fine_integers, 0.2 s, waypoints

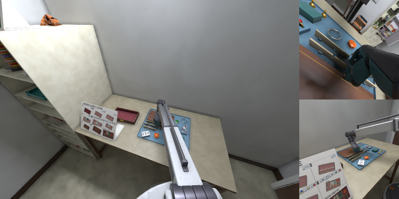R 696 -95 33, 0 0 -100, -85 53 0, 1, tips 18 33 104, 18 63 105, 6 37 87, -9 31 79, -18 32 71. Base. Camera 38 152 934, 76 -17 -63, -22 -98 0
69562,-9498,3294,-15283,27423,4,128,1763,3336,10391,1837,6257,10470,631,3672,8657,-874,3133,7861,-1850,3200,7058,0,0,0

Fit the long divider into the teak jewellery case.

69317,-9861,2081,-15292,27422,-6,129,1737,3241,10361,1793,6231,10501,623,3701,8710,-880,3151,7736,-1821,3225,7132,2,-17,1
